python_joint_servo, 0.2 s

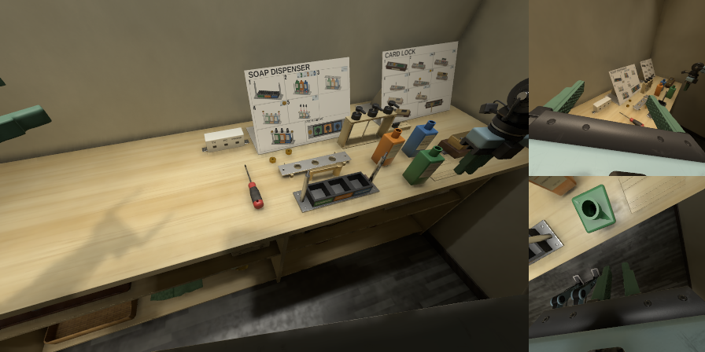R joints 96 71 -67 70 -97 93 2, 496 -596 150, 0 0 -100, -7 -100 0, 20. L joints 43 51 18 133 -96 56 -9, 474 283 421, 76 -65 -7, -65 -75 -14, 110. Torso joints 424. Base. Head -7 48. Camera 183 -10 550, 66 -8 -74, -13 -99 0
right.servo_j([1.680, 1.236, -1.169, 1.229, -1.699, 1.627, 0.038])
right.gripper.move(0.020)
left.servo_j([0.759, 0.889, 0.308, 2.318, -1.683, 0.985, -0.149])
left.gripper.move(0.110)
torso.move(0.424)
base.move(0.000, 0.000, 0.000)
head.move(-0.126, 0.840)

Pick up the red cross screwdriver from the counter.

base.move(-0.017, 0.032, 0.002)
